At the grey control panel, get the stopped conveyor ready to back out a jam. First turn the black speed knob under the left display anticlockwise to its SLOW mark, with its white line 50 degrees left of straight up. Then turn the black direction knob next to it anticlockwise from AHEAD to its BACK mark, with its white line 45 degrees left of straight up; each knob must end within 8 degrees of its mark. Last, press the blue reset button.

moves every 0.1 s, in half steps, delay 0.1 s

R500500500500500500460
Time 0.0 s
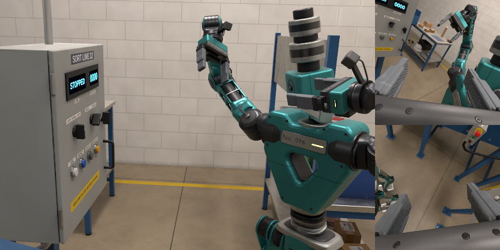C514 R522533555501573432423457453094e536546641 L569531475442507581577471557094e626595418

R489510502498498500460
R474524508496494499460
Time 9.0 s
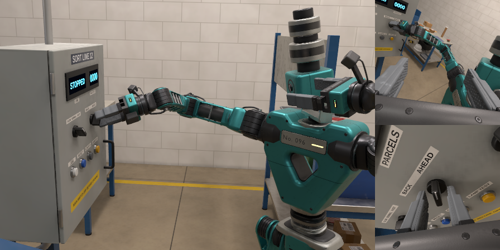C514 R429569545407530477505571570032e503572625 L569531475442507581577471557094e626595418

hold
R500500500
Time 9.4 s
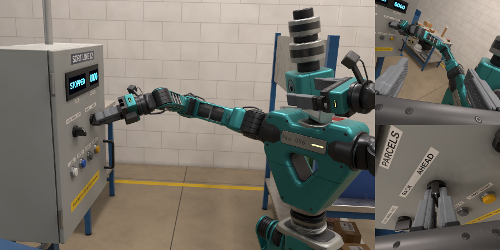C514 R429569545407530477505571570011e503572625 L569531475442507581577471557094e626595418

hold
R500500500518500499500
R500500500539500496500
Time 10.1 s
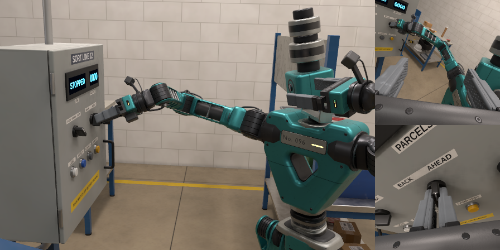C514 R429569546409540493507533594011e499568619 L569531475442507581577471557094e626595418

R500500502566500494500
R500500502566502494500
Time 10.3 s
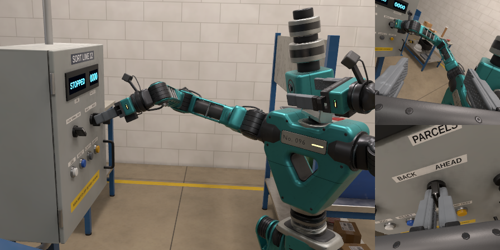C514 R429569546409542503507508599011e497565615 L569531475442507581577471557094e626595418

R500500502568502495500
R500500502566500494500
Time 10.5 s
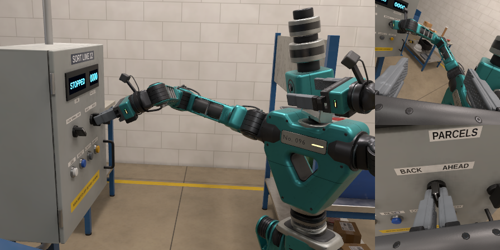C514 R429569546410542514507482598011e495562610 L569531475442507581577471557094e626595418

R500500502565500496500
R500500502563500496500
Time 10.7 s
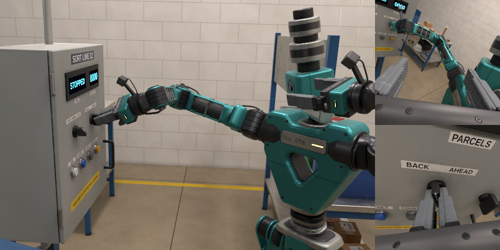C514 R429569546411539524506458591011e494559605 L569531475442507581577471557094e626595418

R500500502551500496500
R500500502535500498500
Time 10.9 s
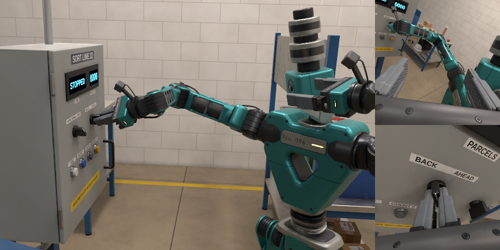C514 R429569546412533533505438578011e493557601 L569531475442507581577471557094e626595418

R500500502518500499500
hold
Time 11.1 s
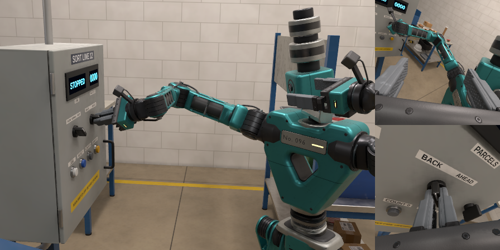C514 R429569546412530536505429571011e492557599 L569531475442507581577471557094e626595418

hold
R500500502502500500523
hold
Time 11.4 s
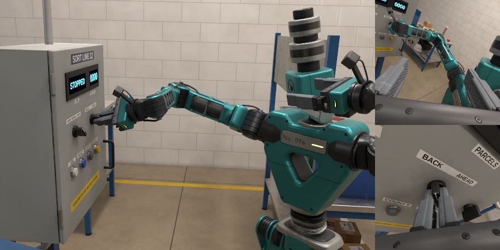C514 R429569546412530536505429571011e492556598 L569531475442507581577471557094e626595418

hold
hold
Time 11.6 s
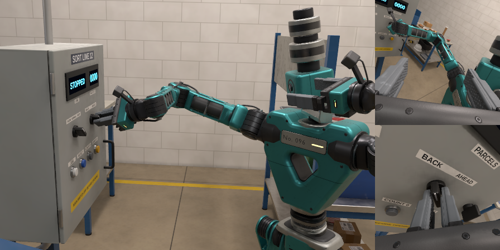C514 R429569546412530537505429570020e492556599 L569531475442507581577471557094e626595418

hold
hold
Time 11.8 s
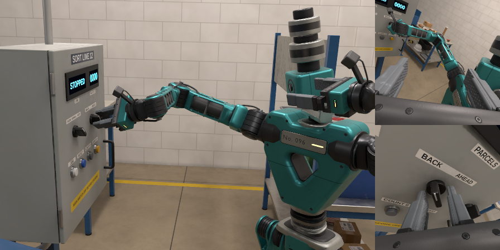C514 R429569547412530537505429570034e492556599 L569531475442507581577471557094e626595418

R505502497498500500466
R531510487492502499500e501492494
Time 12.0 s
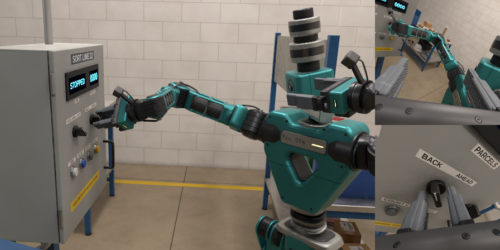C514 R429569546412530537505429570034e492556599 L569531475442507581577471557094e626595418

R555522472484502497500e502484488
R560542455464504494500e497488479
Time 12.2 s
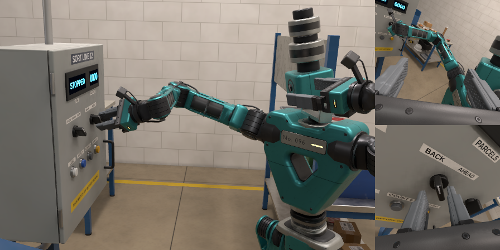C514 R434571544412532536505432573029e492556598 L569531475442507581577471557094e626596418

R548560441443506489500e492504474
R527570433435508486500
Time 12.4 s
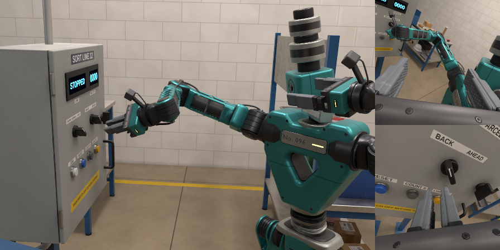C514 R440576539414540531505445583011e492554596 L570531475442507581577471557094e626595418

R509574431435508486500
R483574430435508488500
